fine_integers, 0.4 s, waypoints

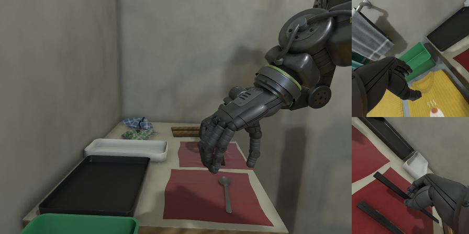R 453 -196 62, 5 -1 -100, 100 3 5, 7, tips 11 29 105, 19 48 105, 5 49 105, -8 36 47, -18 35 43. L 463 346 217, 0 0 -100, -98 -17 0, 50, tips 12 -8 104, 18 -71 106, 3 -71 105, -10 -71 102, -23 -73 92. Base. Camera 529 714 373, 5 -97 -24, -100 -6 2
45265,-19552,6177,21578,22190,471,735,1113,2867,10476,1937,4838,10494,467,4886,10527,-846,3626,4696,-1825,3522,4255,46250,34575,21683,24048,-20162,-51,5021,1225,-785,10443,1765,-7072,10562,349,-7060,10534,-1043,-7118,10219,-2277,-7256,9154,0,0,0

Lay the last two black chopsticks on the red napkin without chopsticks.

44129,-9807,6137,21806,21870,518,0,1175,3774,10241,1891,4464,10408,459,4402,10280,-855,3647,4688,-1790,3483,4303,46247,34567,21675,24048,-20165,-56,5029,1226,-755,10444,1762,-7125,10565,345,-7042,10531,-1048,-7142,10216,-2270,-7330,9160,1,21,0
